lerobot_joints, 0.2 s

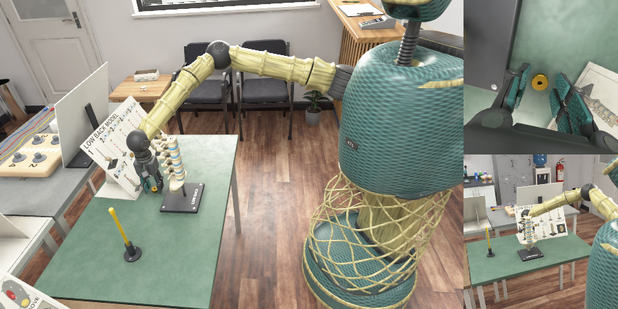R joints 109 36 47 75 115 66 -35, 897 -326 27, -1 0 -100, 89 -45 -1, 44. Torso joints 523. Base. Camera 885 669 860, -26 -76 -60, -92 38 -8
{"j1.pos": 108.6, "j2.pos": 35.7, "j3.pos": 47.3, "j4.pos": 74.8, "j5.pos": 115.3, "j6.pos": 65.7, "j7.pos": -35.3, "grip.pos": 39, "t1.pos": 523.3, "forward.pos": 0.0, "left.pos": 0.0, "turn_left.pos": 0.0}

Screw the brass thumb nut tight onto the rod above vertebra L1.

{"j1.pos": 108.5, "j2.pos": 35.7, "j3.pos": 47.3, "j4.pos": 74.9, "j5.pos": 115.2, "j6.pos": 65.5, "j7.pos": -35.2, "grip.pos": 39, "t1.pos": 523.4, "forward.pos": 0.0, "left.pos": 0.0, "turn_left.pos": 0.0}
